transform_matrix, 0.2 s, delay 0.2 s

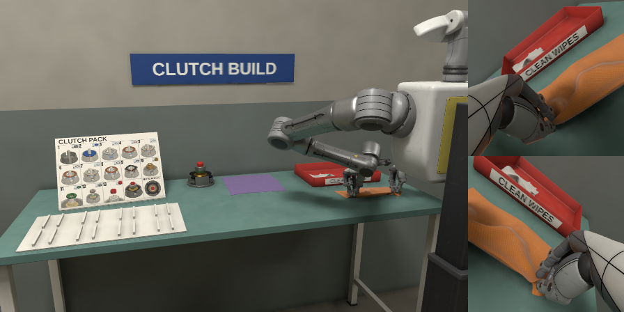R 440 -159 26, 0 0 -100, 100 0 0, 0, tips 18 44 133, 26 59 135, 6 59 134, -11 46 60. L 441 48 26, 0 0 -100, -100 0 0, 0, tips 18 -47 134, 27 -59 136, 6 -54 133, -11 -46 60. Base. Camera -843 885 564, 94 -23 -25, -24 -97 0
right matrix: 0.003 1.000 -0.004 0.440 1.000 -0.003 0.000 -0.159 0.000 -0.004 -1.000 0.026; gripper: 0.000; thumb: 0.018 0.044 0.133; index: 0.026 0.059 0.135; middle: 0.006 0.059 0.134; ring: -0.011 0.046 0.060
left matrix: 0.000 -1.000 0.003 0.441 -1.000 0.000 0.001 0.048 -0.001 -0.003 -1.000 0.026; gripper: 0.000; thumb: 0.018 -0.047 0.134; index: 0.027 -0.059 0.136; middle: 0.006 -0.054 0.133; ring: -0.011 -0.046 0.060
base: 0.000 0.000 0.000

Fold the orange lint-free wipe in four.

right matrix: 0.003 1.000 -0.004 0.445 1.000 -0.003 0.000 -0.159 0.000 -0.004 -1.000 0.024; gripper: 0.034; thumb: 0.014 0.025 0.134; index: 0.026 0.077 0.135; middle: 0.006 0.076 0.135; ring: -0.011 0.045 0.068
left matrix: 0.000 -1.000 0.003 0.445 -1.000 0.000 0.001 0.048 -0.001 -0.003 -1.000 0.024; gripper: 0.034; thumb: 0.014 -0.024 0.134; index: 0.025 -0.077 0.135; middle: 0.007 -0.077 0.135; ring: -0.011 -0.045 0.068
